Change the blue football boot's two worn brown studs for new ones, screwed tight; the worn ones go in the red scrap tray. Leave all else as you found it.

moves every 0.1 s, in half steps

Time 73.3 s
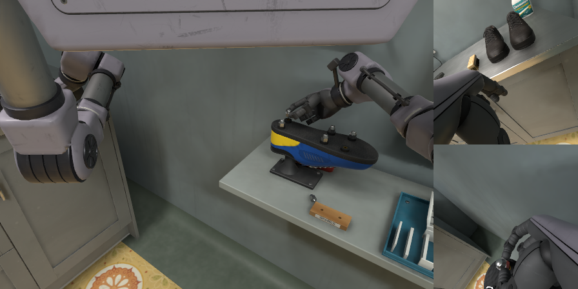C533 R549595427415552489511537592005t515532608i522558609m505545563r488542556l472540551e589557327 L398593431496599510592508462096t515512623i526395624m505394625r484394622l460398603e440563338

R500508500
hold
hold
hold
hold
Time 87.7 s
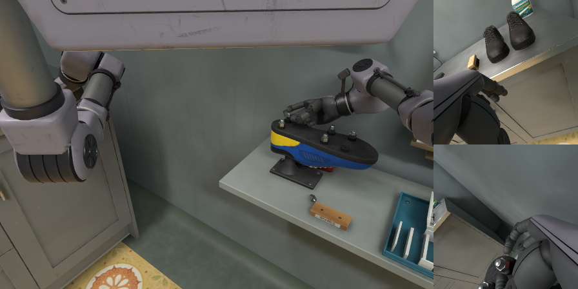C533 R549597427410536475488535593018t516523608i523569609m505543570r489541561l473539556e593555336 L398593431496599510592508462096t515512623i526395624m505394625r484394622l460398603e440563338

Rr500499504
Rr500500503l500499502
hold
Rr500500501
hold
R500498500
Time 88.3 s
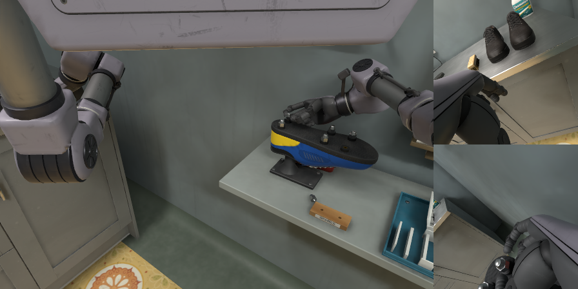C533 R549597427410536475488535593018t516523608i523569609m505543574r489540566l473537559e593555336 L398593431496599510592508462096t515512623i526395624m505394625r484394622l460398603e440563338

R500494500
R500482500
R500462498502500500500
R498456492511498494500
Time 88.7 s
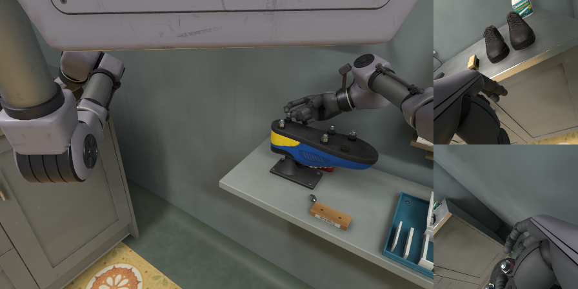C533 R549592427410536475488535593018t516523608i523569609m505543574r489540566l473537559e596554335 L398593431496599510592508462096t515512623i526395624m505394625r484394622l460398603e440563338

R497466484526494485500
R495478476539490478500
R494490469550486472500
R492496461556482465500
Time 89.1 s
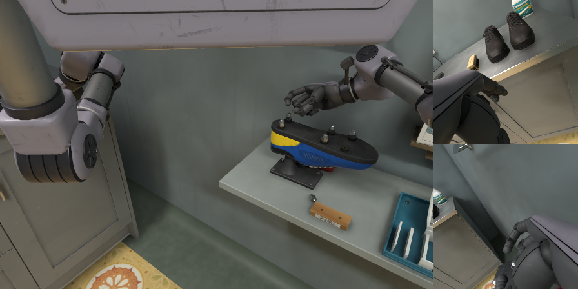C533 R549588423419557482485510598018t516523608i523569609m505543574r489540566l473537559e599552326 L398593431496599510592507462096t515512623i526395624m505394625r484394622l460398603e440563338

R489504455558480460500
R489510451559478458500
R490516449558478454500
R491522445556478451500
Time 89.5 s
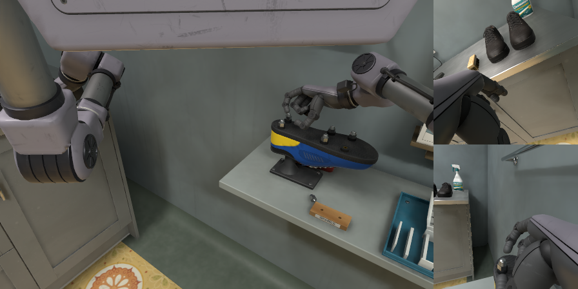C533 R548590413444583503467474591018t516523608i523569609m505543574r489540566l473537559e596551310 L398593431496599510592507462096t515512623i526395624m505394625r484394622l460398603e440563338

R493530442553478447500
R497536442546478444500
R501544441541480439500
R508558437536482434500
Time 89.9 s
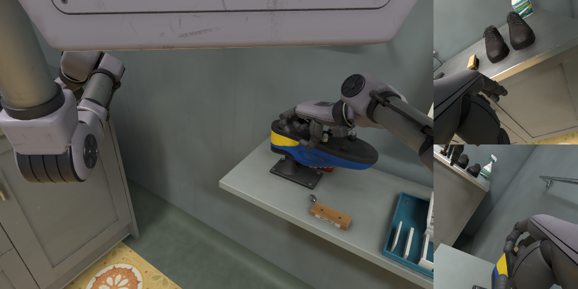C533 R549598401480593530440464571018t516523608i523569609m505543574r489540566l473537559e579550291 L398593431496599510592507462096t515512623i526395624m505394625r484394622l460398603e440563338

R516572436527484430500
R527582442515486432500
R536588456503488442500
R539586472495492454500
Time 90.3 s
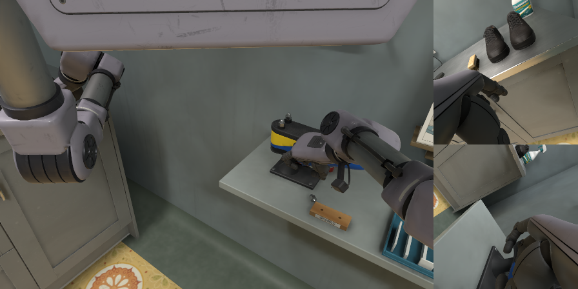C533 R556616390520588542421490560018t516523608i523569609m505543574r489540566l473537559e560547281 L398593431496599510592508462096t515512623i526395624m505394625r484394622l460398603e440563338

R536578485494496469500
R527568495494500481500
R517554505
R507536507500500498500
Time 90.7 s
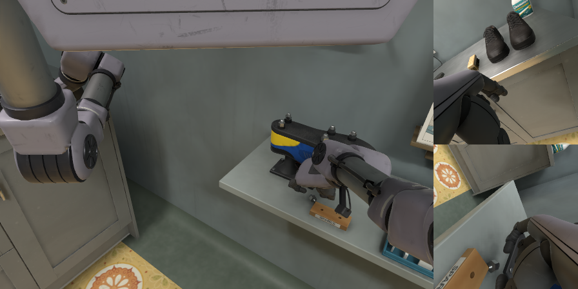C533 R562631388534585540419505559018t516523608i523569609m505543574r489540566l473537559e559550285 L398593431496599510592508462096t515512623i526395624m505394625r484394622l460398603e440563338

R503514504
hold
hold
hold
R501504504
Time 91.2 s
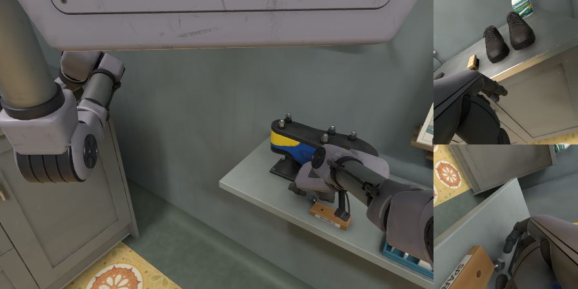C533 R563633388534585540419505558018t516523608i523569609m505543574r489540566l473537559e559551286 L398593431496599510592508462096t515512623i526395624m505394625r484394622l460398603e440563338

R503510504
R503510504
R503510504
R500508502
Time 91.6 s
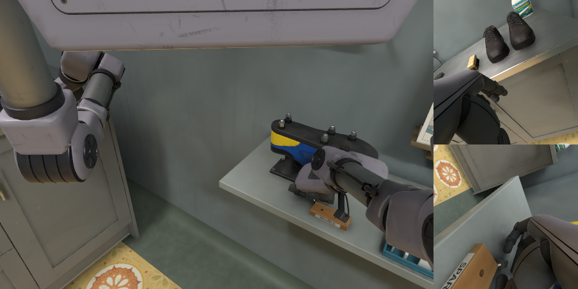C533 R563635389534585540419505559018t516523608i523569609m505543574r489540566l473537559e560552288 L398593431496599510592508462096t515512623i526395624m505394625r484394622l460398603e440563338

hold
hold
R500502500
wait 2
Rt500502500i500499501
Rt500505500i500496501
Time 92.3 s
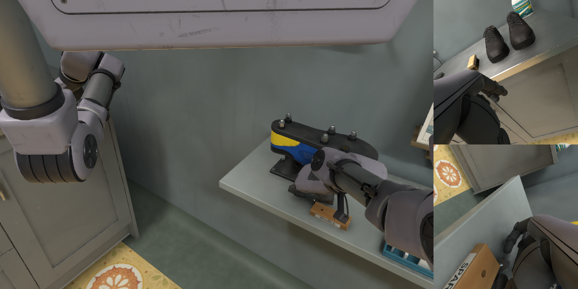C533 R563635389534585540419504559018t516523608i523569609m505543574r489540566l473537559e560552288 L398593431496599510592508462096t515512623i526395624m505394625r484394622l460398603e440563338

hold
Ri500495500
Rt500502500i500495500
Ri500495500
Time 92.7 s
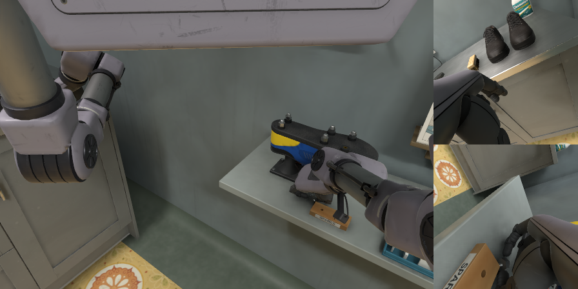C533 R563635389534585540419504559010t516528609i522563610m505543574r489540566l473537559e560552288 L398593431496599510592508462096t515512623i526395624m505394625r484394622l460398603e440563338

Rt500502500i500495500
Rt500503500i500495500
R500500500t500501500i500499500
Rt500503498i500497498r500500499
